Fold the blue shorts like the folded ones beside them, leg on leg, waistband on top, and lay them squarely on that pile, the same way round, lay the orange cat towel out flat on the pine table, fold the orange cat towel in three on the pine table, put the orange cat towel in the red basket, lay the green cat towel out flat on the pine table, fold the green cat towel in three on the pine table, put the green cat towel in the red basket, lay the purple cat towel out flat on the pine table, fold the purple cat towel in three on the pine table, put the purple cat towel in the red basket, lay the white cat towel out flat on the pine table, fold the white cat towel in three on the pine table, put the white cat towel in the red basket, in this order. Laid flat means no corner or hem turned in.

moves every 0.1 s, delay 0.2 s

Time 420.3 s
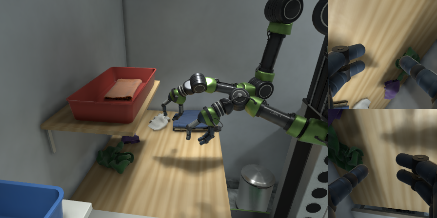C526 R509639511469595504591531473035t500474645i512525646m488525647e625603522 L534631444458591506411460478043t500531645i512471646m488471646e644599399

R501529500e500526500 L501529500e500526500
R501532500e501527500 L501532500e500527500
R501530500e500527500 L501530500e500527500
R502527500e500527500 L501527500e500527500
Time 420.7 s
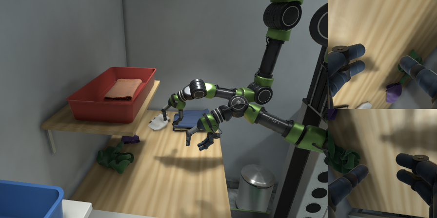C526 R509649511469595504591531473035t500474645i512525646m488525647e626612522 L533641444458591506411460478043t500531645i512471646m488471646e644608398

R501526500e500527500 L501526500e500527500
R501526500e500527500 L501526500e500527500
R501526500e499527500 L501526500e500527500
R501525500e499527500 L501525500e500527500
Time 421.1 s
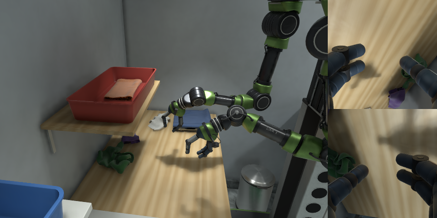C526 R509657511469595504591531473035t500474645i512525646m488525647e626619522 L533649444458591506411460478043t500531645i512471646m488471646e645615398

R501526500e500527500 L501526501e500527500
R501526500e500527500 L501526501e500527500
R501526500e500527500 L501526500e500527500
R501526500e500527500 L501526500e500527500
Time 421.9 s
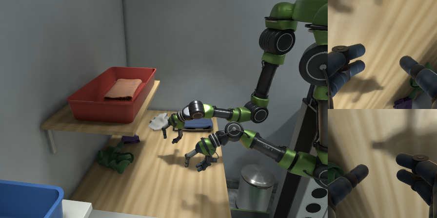C526 R509675511469595504591531473035t500474645i512525646m488525647e626637522 L534668444458591506411460478043t500531645i512471646m488471646e644633398

hold
hold
hold
B505500500
B517500500
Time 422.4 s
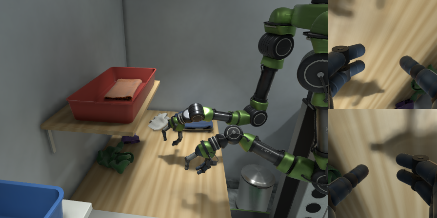C526 R509678511469595504591531473035t500474645i512525646m488525647e626643522 L534670444458591506411460478043t500531645i512471646m488471646e644639399

B530500500
B538500500
B536500500
R498501501 B525500500
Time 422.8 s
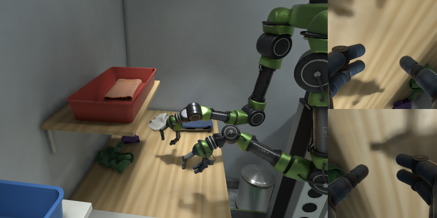C526 R501677512469595504591531473035t500474645i512525646m488525647e615643523 L526670445458590506411460478043t500531645i512471646m488471646e633639400

hold
hold
hold
hold
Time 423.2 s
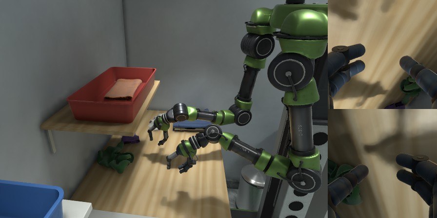C526 R489679514470595504592530473035t500474645i512525646m488525647e608643524 L514671447459591506411461478043t500531645i512471646m488471646e627639401

hold
hold
hold
hold
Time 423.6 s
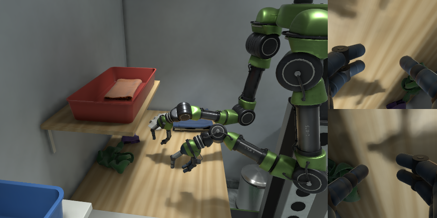C526 R493678513469595504591531473035t500474645i512525646m488525647e609643524 L517670447458590506411460478043t500531645i512471646m488471646e628639401

hold
hold
hold
hold
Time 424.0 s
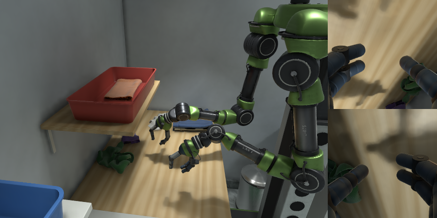C526 R492678513469595504591531473035t500474645i512525646m488525647e608643524 L517670447458591506411460478043t500531645i512471646m488471646e627639401

R494502498
R487503496
R477506492500500501500 L502499500
R468508490500500502500
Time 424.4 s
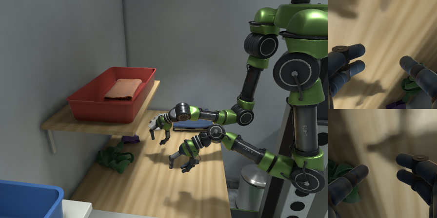C526 R491678513470595504591530473035t500474645i512525646m488525647e608643524 L516671447458591506411460478043t500531645i512471646m488471646e627639401

R463511488
R462511488500500502500
R465510489
R470508490500500502500
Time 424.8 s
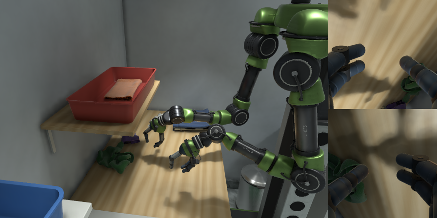C526 R481681510468595504591532473035t500474645i512525646m488525647e599641522 L517670447458591506411460478043t500531645i512471646m488471646e627639401

R476506493
R483504494
R490502497
R496500498500500501500
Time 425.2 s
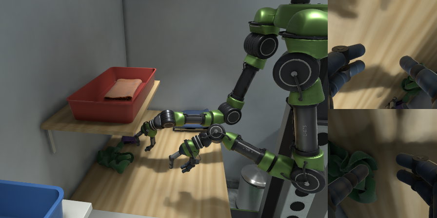C526 R470685506467594504591533473035t500474645i512525646m488525647e589638519 L517670447458591506411460478043t500531645i512471646m488471646e627639401

hold
hold
hold
R508496506499502502500 L500499500501499500500
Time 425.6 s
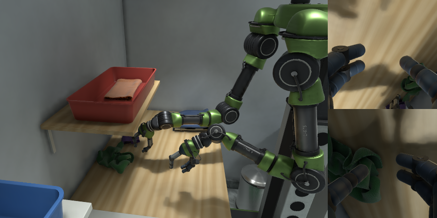C526 R467685505466594505590534473035t500474645i512525646m488525647e586637518 L517670447458591506411460478043t500531645i512471646m488471646e627639401

R516492512497504504500 L499499501502497499500t500491498i500506499m500507499
R528487520495507506500 L497499503503494499500t500497500i500503500m500503500
R536483525494509508500 L495499505504493498500t500492498i500506499m500506499
R542481528493510509500 L492500506505492498500t500482494i500515496m500515496
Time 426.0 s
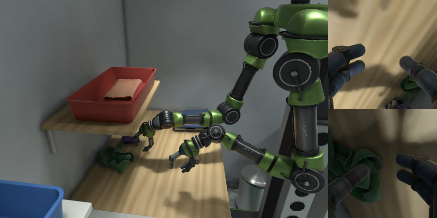C526 R469684507465593504589535471035t500474645i512525646m488525647e589639519 L516670447458591507411461476041t500529645i512471646m488472646e627639401

R545481528493511509500 L490499508506491498500t500496500i500503500m500503500
R546481527492511509500 L488500510507489498500t500505502i500497501m500497501
R547482526490511509500 L486499512507488497500t500511504
R547482525487511509500 L484500516508486496500
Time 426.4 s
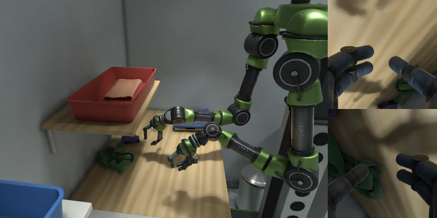C526 R484677517455589501580541457035t500474645i512525646m488525647e610643525 L513670449460591508413465464018t500517642i512481645m488482645e621641405

R547483525485511509500 L482499521509485495500i500498501
R548483524484511509500 L479500526509484495500
R549484524483511508500 L476500530509484495500
R550485523483510508500 L473500534509484495500
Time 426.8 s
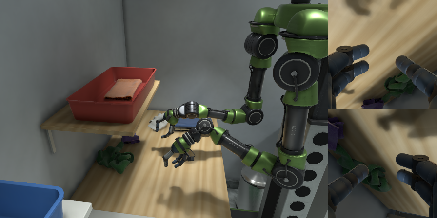C526 R497672525447584495571541443035t500474645i512525646m488525647e625643527 L508671454462592511418472450033t500526645i512475646m488476646e614643409

R550485522483510508500 L472501538509484495500
R550486520483510508500 L470501541509485495500
R548486519484510508500 L470501542508486495500
R544488516485509507500 L471500539507487496500
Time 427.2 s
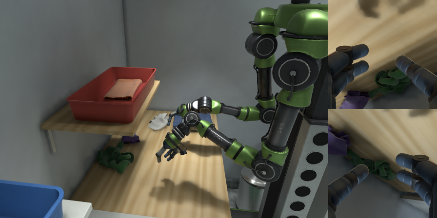C526 R514667533438577485559534427035t500474645i512525646m488525647e645639525 L499671465465593514428483432034t500526645i512475647m488475646e599643420

R539489513488508506500 L474500535506489497500
R530492510491506505500 L480500528505491498500
R522494507493504503500 L485499521504494498500
R513497504496502502500 L492499512
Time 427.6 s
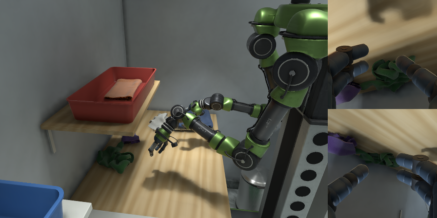C526 R529662539430568479548524416035t500474645i512525646m488525647e661633516 L489672479468593517439493421034t500526645i512475647m488475646e584640432

R507498501
L500499501501499500500
L501499499
hold
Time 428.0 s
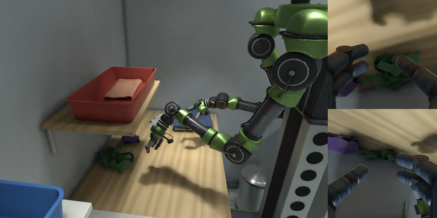C526 R534661541427565478544520413035t500474645i512525646m488525647e665629510 L485672484469593518444497417034t500526645i512475647m488475646e578638436

hold
hold
hold
R500500499
hold
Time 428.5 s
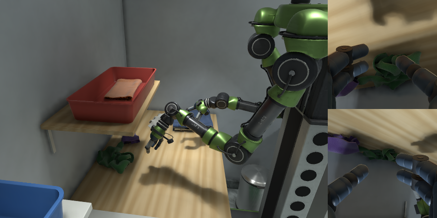C526 R534661541427565478544520413035t500474645i512525646m488525647e665629510 L485672484468593518444497417034t500526645i512475647m488475646e578638436

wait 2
R501500499 L501500500
R501504499e500505500 L501504500e500505500
R501513500e500513500 L501512500e500513500
R501522500e500521500 L501522499e500521500
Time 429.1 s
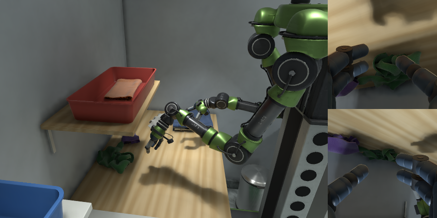C526 R534661541427565478544520413035t500474645i512525646m488525647e665629510 L485672484468593518444497417034t500526645i512475647m488475646e578638436

R501528500e500525500 L501528499e500525500
R501529499e500526500 L500529499e500526500
R501525499e501526500 L501525499e500526500
R501517499e500523500 L501518499e499523501
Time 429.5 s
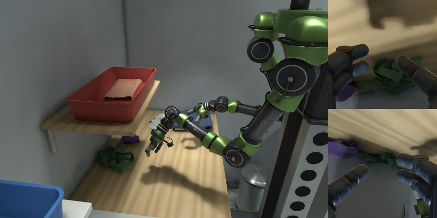C526 R534668541427565478544520413035t500474645i512525646m488525647e665635510 L485678484468593518444497417034t500526645i512475647m488475646e578643436

hold
hold
hold
hold
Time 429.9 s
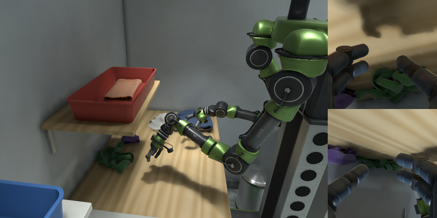C526 R534675541427565478544520413035t500474645i512525646m488525647e665643510 L485686484468593518444497417034t500526645i512475647m488475646e578651436

L497500503
L492499507500499499500
L485499512500497498500
R501500500 L480500516501495497500
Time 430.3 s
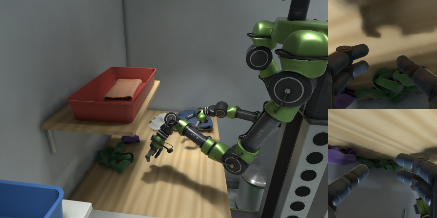C526 R534675541427565478544520413035t500474645i512525646m488525647e665643510 L484686485468593518444497417034t500526645i512475647m488475646e578651436

L477500518501495497500
L476501519501495497500
L476501519501495497500
L476502519501494497500
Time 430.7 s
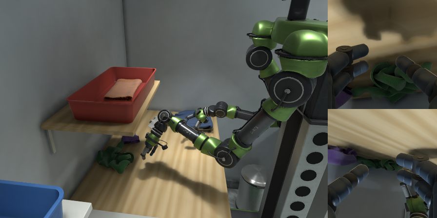C526 R534675541427565478544520413035t500474645i512525646m488525647e665643510 L477686490471594517449500414034t500526645i512475647m488475646e571647442

L476502519501494497500
L476503519501494497500
L477505519501495498500
L478506518501496498500
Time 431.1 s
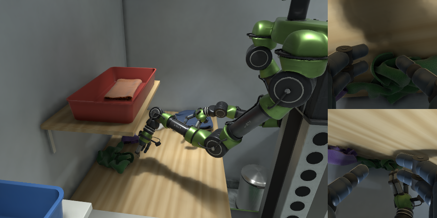C526 R534675541427565478544520413035t500474645i512525646m488525647e665643510 L468687497473595516455503411034t500526645i512475647m488475646e561640450

L481508516
L484509513
L488510509
L491508506
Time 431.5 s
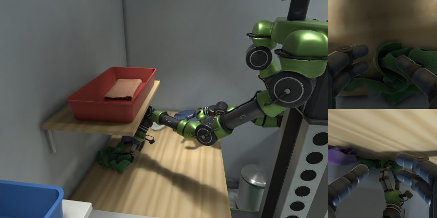C526 R534675541427565478544520413035t500474645i512525646m488525647e665643510 L461690503475596516459504409034t500526645i512475647m488475646e551630457

L495505503
hold
hold
hold
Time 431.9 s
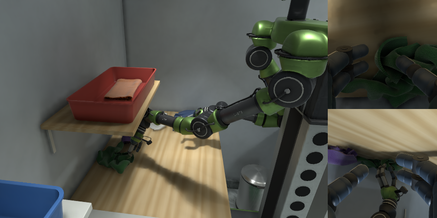C526 R534675541427565478544520413035t500474645i512525646m488525647e665643510 L458693505475596516459504409034t500526645i512475647m488475646e546624460

hold
L501499500500498500500
L500498500500495500500
L499498501500492500500
L499498502500490499500
L499499502500489499500
